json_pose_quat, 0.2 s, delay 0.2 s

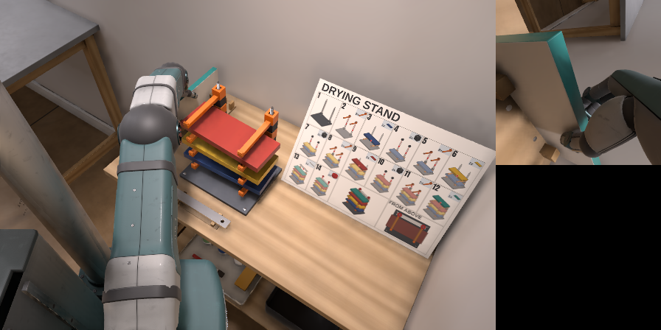R 17 802 85, 49 41 -77, -75 65 -14, 14, tips 15 31 124, 24 60 125, 6 60 125. Base. Camera 188 -88 874, 1 61 -79, 100 0 1
{"arm": {"position": [0.017, 0.802, 0.085], "rotation": [0.332, -0.412, 0.845, 0.082], "gripper": 0.014, "thumb": [0.015, 0.031, 0.124], "index": [0.024, 0.060, 0.125], "middle": [0.006, 0.060, 0.125]}, "base": [0.000, 0.000, 0.000]}

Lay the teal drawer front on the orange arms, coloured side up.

{"arm": {"position": [0.017, 0.802, 0.093], "rotation": [0.332, -0.412, 0.845, 0.081], "gripper": 0.000, "thumb": [0.018, 0.060, 0.112], "index": [0.021, 0.044, 0.119], "middle": [0.005, 0.044, 0.118]}}
